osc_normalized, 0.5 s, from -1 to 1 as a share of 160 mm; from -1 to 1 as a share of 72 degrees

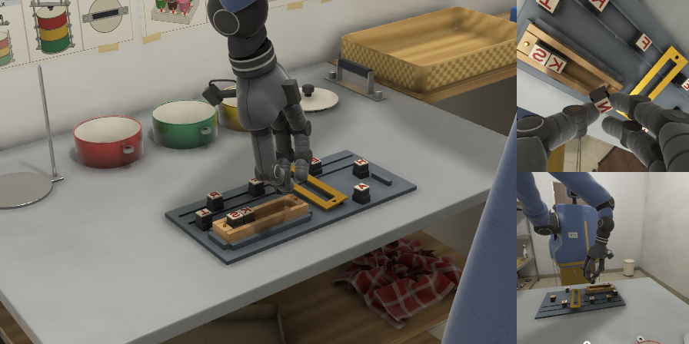R 523 -45 906, -10 -25 -96, 34 -92 21, 5, tips 0 -15 176, 15 16 178, -15 10 176. Camera -166 803 1465, 59 -67 -45, -76 -65 -2

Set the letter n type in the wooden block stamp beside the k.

[0.074, 0.244, -0.021, -0.078, 0.053, 0.329, 1.00, 0.000, 0.000, 0.000, 0.000, 0.000, 0.000, 0.000, 0.000, 0.000]
